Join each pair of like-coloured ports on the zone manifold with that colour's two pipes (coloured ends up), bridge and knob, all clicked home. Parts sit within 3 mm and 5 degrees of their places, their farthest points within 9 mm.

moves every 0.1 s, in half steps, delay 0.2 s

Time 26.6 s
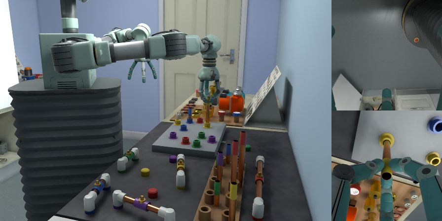C515 R543569573500600500410500545009t500487646i511506646m489506646e501508516 L465555645500600500514500401142t500582647i571459647m429459647e421502700

hold
R498510499t500512494i486491491m515492491
R498522499t500516491i480488486m520489486
R497532497t500517491i480487486m521488486
R497534497
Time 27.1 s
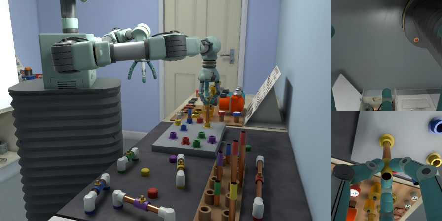C515 R543570573500600500410500545009t500487646i511506646m489506646e501508516 L465555645500600500514500401142t500582647i571459647m429459647e421502700

R497532497t500517490i479487485m521488485
R497538497m522488485
R497540497t500518490i477487484m522487485
R499538496t500520488i474486481m525486482
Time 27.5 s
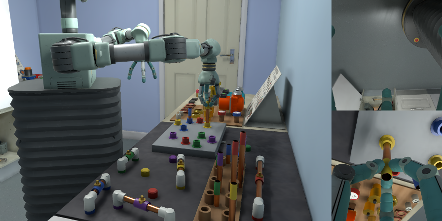C515 R543573573501600500411500545008t500488645i510506645m489506645e501511516 L464555645500600500514500401142t500582647i571459647m429459647e421502700

R497526497t500523486i471484478m528484479
R497514497t500524485i470483476m529484477
R497500497i470483475m530483476
R497492497
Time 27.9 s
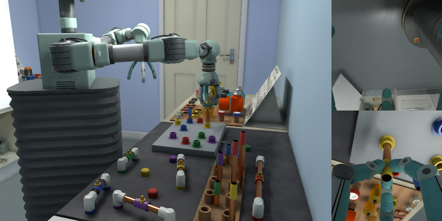C515 R543574573501600501411501545008t500488645i510506645m489506645e501511516 L464554645500600500514500401142t500582647i571459647m429459647e422502700

R497490497
hold
hold
hold
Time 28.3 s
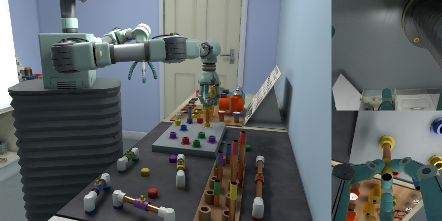C515 R543574573500600500411500545008t500488645i510506645m489506645e501510516 L465555645500600500514500401142t500582647i571459647m429459647e422502700

Rt500513494i483491490m516491490
R498494499t500501500i499500500m501500500
Rt500499500i501501500m499501500
R498494499t500498499i502501499m498501499
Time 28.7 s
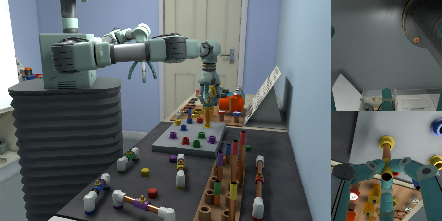C515 R543574573500600500410500545008t500488645i510506645m489506645e501510516 L465555645500600500514500401142t500582647i571459647m429459647e421502700

R497482497t500497499i502501499m497501499
R496462495t500497499i502501499m497502499
R496436478t500497500i502501500
R497416455t500497501i503502501m497502501
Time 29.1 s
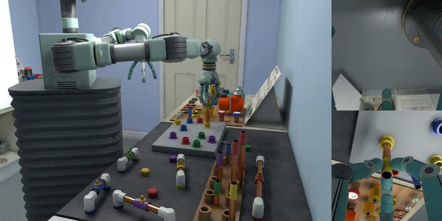C515 R543573573500600500410500545014t500485645i513507646m487507645e501510516 L465555645500600500514500401142t500582647i571459647m429459647e421502700

R495420416t500497501i504502501m497502501
R495434382t500497501i504502501m497502502
R495454359
R494466349t500498501
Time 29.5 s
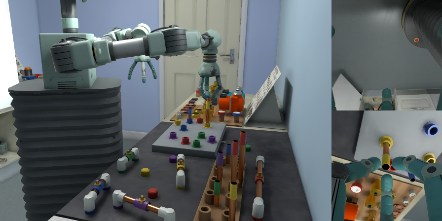C515 R543562568500600500410500545021t500481646i516509646m484510645e501503511 L465555646500600500514500401142t500582647i571459647m429459647e421502700

R493474347i501501500m499500500
R493478347t500499500
R493482347
R495484345
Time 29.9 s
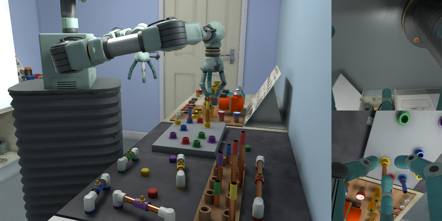C515 R543556546500600500410500545027t500479647i519510646m482511647e499498490 L465555645500600500514500401142t500582647i571459647m429459647e421502700

R494486343
R494488343
R495490345
R495492345
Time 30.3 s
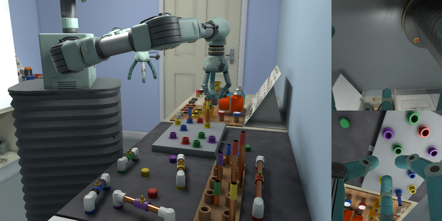C515 R542554523500600500410500545027t500478646i519511646m481511646e493497471 L465555645500600500514500401142t500582647i571459647m429459647e421502700

R495494347
R495496347
R493498347
R493498347
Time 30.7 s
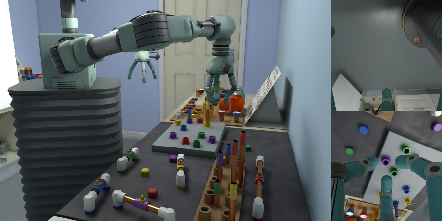C515 R542553499500600500410500545027t500478646i519511646m481511646e484496456 L465555645500600500514500401142t500582647i571459647m429459647e421502700

R493500345
R495502345
R495504347
R495506347
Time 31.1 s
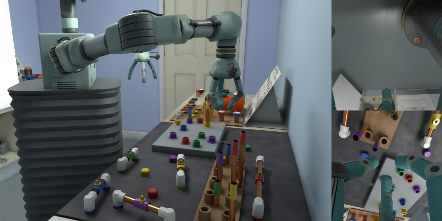C515 R541553478500600501410500545027t500478646i519511646m481511646e476497446 L465555645500600500514500401142t500582647i571459647m429459647e421502700

R494510349
R492512352
R493516366
R494520385
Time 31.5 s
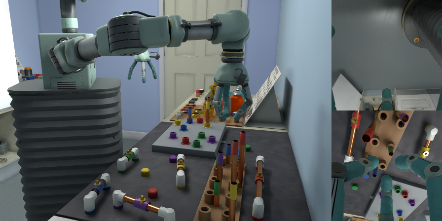C515 R541554451500600501410500545027t500478646i519511646m481511646e471499440 L465555645500600500514500401142t500582647i571459647m429459647e421502700

R496520418
R496520447
R496512474
R497506489
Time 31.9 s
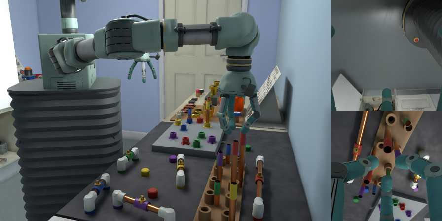C515 R540557431500600501410499545027t500478646i519511646m481511646e470501438 L465555645500600500514500401142t500582647i571459647m429459647e421502700

hold
hold
hold
hold
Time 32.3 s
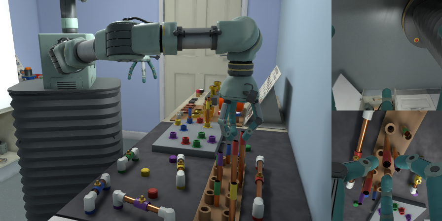C515 R540559428500600500410500545027t500478646i519511646m481511646e470502438 L465555645500600500514500401142t500582647i571459647m429459647e421502700

hold
R497496505
R498496507
hold
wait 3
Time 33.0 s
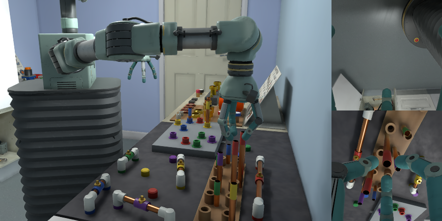C515 R540559428500600500410500545027t500478646i519511646m481511646e470502438 L465555645500600500514500401142t500582647i571459647m429459647e421502700

R496508501
R496522501
R496534501
R497536503t500504500i497498500m503498500
R497530503t500505500i491495500m508495500
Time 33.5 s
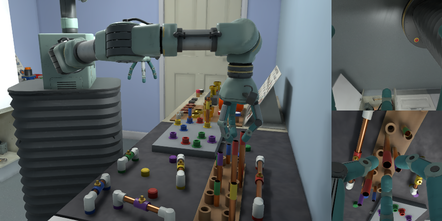C515 R540561428500600500411500545027t500478646i519511646m481511646e470503438 L465555645500600500514500401142t500582647i571459647m429459647e421502700

R497520503m504498500
Rt500505500i496498500m504498500
Rt500505500i497499500m504498500
Rt500501500m501500500
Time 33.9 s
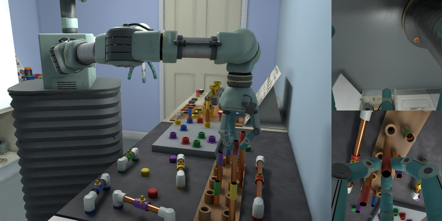C515 R540566429500600500411500545015t500483646i512507647m486508647e470505437 L465555645500600500514500401142t500582647i571459647m429459647e421502700

Rt500503498i494496497m506497497
Rt500507496i489493494m510494494
Rt500508496i488493493m511493493
Rt500506497i491495495m508495495
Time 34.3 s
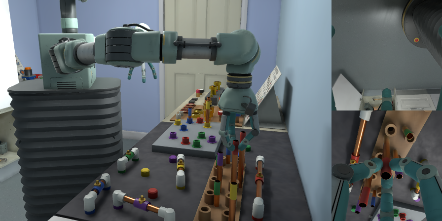C515 R540566429500600500410500545011t500485646i511506646m488507646e469506437 L465555645500600500514500401142t500582647i571459647m429459647e421502700

hold
R496488501
R496472501
R498444501
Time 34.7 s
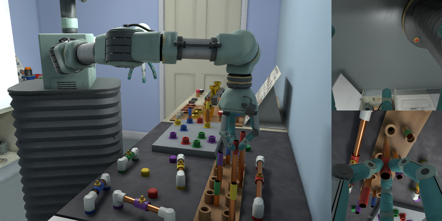C515 R540567429500600500411500545010t500486646i510506646m488506646e469506437 L465555645500600500514500401142t500582647i571459647m429459647e421502700

R499408502
R497378511
R496360522498498501500
R495354539t500507497i491495495m509494495
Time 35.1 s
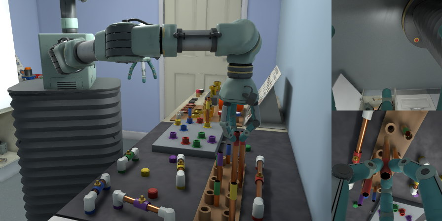C515 R540558428500600500410500545010t500486646i510506646m488506646e470503438 L465555645500600500514500401142t500582647i571459647m429459647e421502700

R496358556t500508496i489494494m511494494
R494366575500500500500t500509496i488493493m512493494
R495380594
R495398612
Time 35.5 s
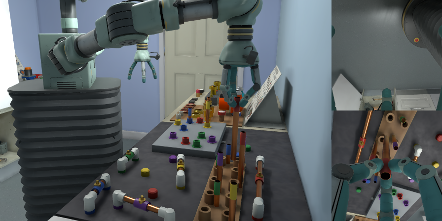C515 R540537434500600499410500544010t500486646i510506646m488506646e471492442 L465555645500600500514500401142t500582647i571459647m429459647e421502700

R493420628m512493493
R492444638
R492466647
R494484650
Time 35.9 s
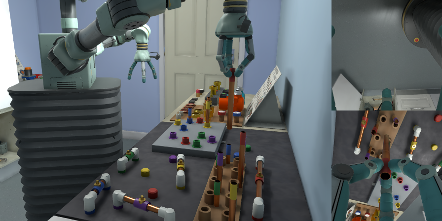C515 R540521451500600500410500544010t500486646i510505646m488506646e471482447 L465555645500600500514500401142t500582647i571459647m429459647e421502700

R494494650t500507496i491494494m510494494
R494496652t500506497i493495496m508495496
R494496652
R492496653m507496496
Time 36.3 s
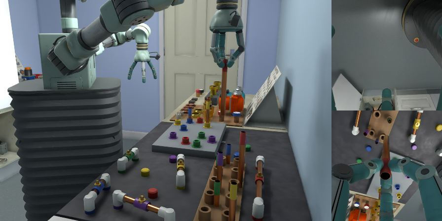C515 R539519474500600499410500544010t500486646i510505646m488506646e474479452 L465555645500600500514500401142t500582647i571459647m429459647e421502700

R492498653
R494498652
R494498652
R494498652
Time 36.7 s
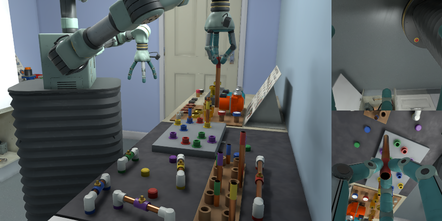C515 R538518498500600499410500544010t500486646i510505646m488506646e480478461 L465555645500600500514500401142t500582647i571459647m429459647e421502700

R494498650
R494498650
R494498650
R494498650
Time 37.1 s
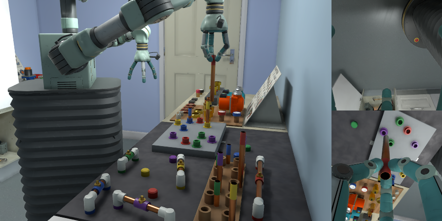C515 R538519522500600499410500544010t500486646i510505646m488506646e486477474 L465555645500600500514500401142t500582647i571459647m429459647e421502700

R494498650
R494500650
R494502650
R493512648
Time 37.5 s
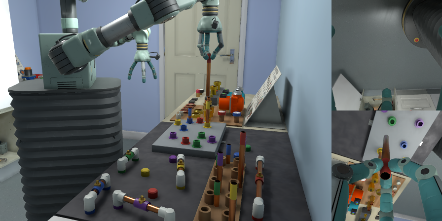C515 R538519546500600499410500544010t500486646i510505646m488506646e491476492 L465555645500600500514500401142t500582647i571459647m429459647e421502700

R494528644
R493550634
R494572623e505562620
R495594606
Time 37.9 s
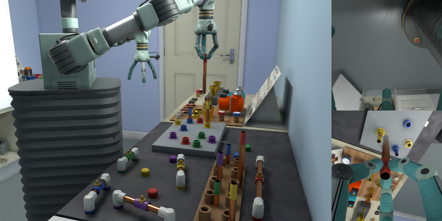C515 R537521569500600499410500544010t500486646i510505646m488506646e493477514 L465555645500600500514500401142t500582647i571459647m429459647e421502700

R496610589
R495618566
R495612545
R496594526
